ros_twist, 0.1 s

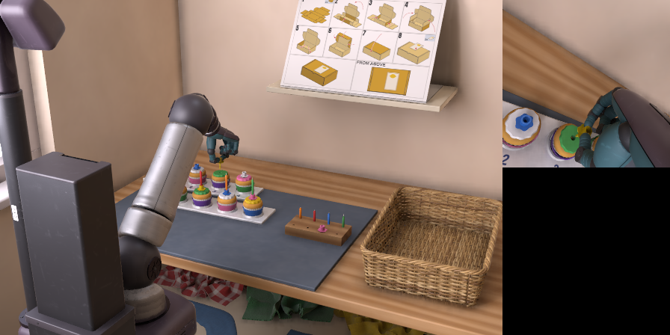R 722 193 94, 2 1 -100, 99 -15 2, 1, tips 17 34 106, 18 57 108, 6 44 68, -10 41 61, -21 40 55. Camera -892 -821 830, 81 46 -37, 49 -87 -2

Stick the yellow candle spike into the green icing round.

twist: {linear: {x: 0.007, y: 0.002, z: -0.038}, angular: {x: 0.00, y: 0.00, z: 0.00}}
gripper: {position: 0.000}
thumb: {thumb_x: 0.000, thumb_y: 0.000, thumb_z: 0.000}
index: {index_x: 0.000, index_y: 0.000, index_z: 0.000}
middle: {middle_x: 0.000, middle_y: 0.000, middle_z: 0.000}
ring: {ring_x: 0.000, ring_y: 0.000, ring_z: 0.000}
little: {little_x: 0.000, little_y: 0.000, little_z: 0.000}
